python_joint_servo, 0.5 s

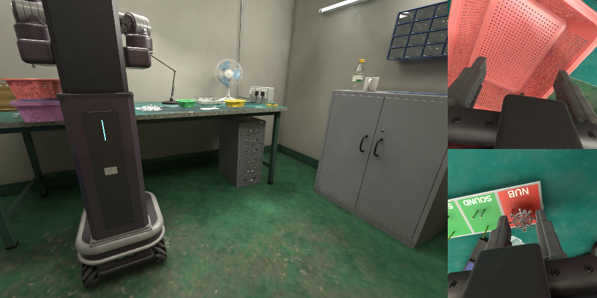R joints -32 76 13 46 0 45 -146, 510 92 804, 0 -1 -100, 3 100 -1, 36. L joints 11 7 23 126 0 25 0, 328 241 1013, -1 0 -100, 19 -98 0, 94. Torso joints 767. Base. Camera -1107 -64 963, 84 -43 -32, -45 -89 2
right.servo_j([-0.559, 1.333, 0.223, 0.800, -0.005, 0.791, -2.549])
right.gripper.move(0.036)
left.servo_j([0.190, 0.120, 0.394, 2.198, 0.005, 0.435, -0.003])
left.gripper.move(0.094)
torso.move(0.767)
base.move(0.000, 0.000, 0.000)

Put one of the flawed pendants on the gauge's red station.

right.servo_j([-0.560, 1.375, 0.212, 0.768, -0.005, 0.792, -2.549])
right.gripper.move(0.031)
